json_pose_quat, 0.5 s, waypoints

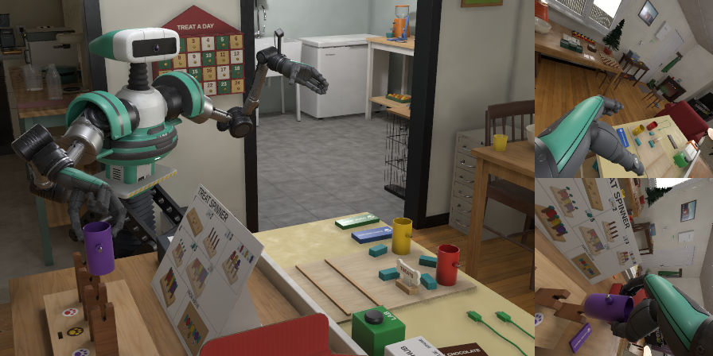R 452 -694 1097, 40 -41 -82, 71 70 -1, 46, tips 15 16 124, 24 77 125, 6 78 125, -10 43 56, -22 42 51. L 478 308 1231, 55 -75 -37, -77 -63 13, 96, tips 15 12 123, 21 -106 124, 4 -106 125, -13 -107 122, -28 -104 102. Base. Camera 1272 -1544 1592, -43 84 -32, 89 45 -1
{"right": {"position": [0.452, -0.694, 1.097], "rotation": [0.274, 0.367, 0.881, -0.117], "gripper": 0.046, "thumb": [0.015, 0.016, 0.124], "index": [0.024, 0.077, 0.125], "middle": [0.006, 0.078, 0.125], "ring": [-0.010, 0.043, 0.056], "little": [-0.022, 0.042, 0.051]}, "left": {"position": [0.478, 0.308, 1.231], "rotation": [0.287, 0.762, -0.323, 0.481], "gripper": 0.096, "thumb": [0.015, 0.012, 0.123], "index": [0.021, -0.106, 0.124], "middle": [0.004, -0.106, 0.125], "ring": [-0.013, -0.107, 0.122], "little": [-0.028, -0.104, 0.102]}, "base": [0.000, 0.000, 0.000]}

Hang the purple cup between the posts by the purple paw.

{"right": {"position": [0.448, -0.705, 1.008], "rotation": [0.278, 0.340, 0.891, -0.111], "gripper": 0.032, "thumb": [0.016, 0.036, 0.120], "index": [0.023, 0.066, 0.123], "middle": [0.006, 0.067, 0.122], "ring": [-0.010, 0.043, 0.055], "little": [-0.021, 0.042, 0.051]}, "left": {"rotation": [0.286, 0.762, -0.324, 0.481]}}
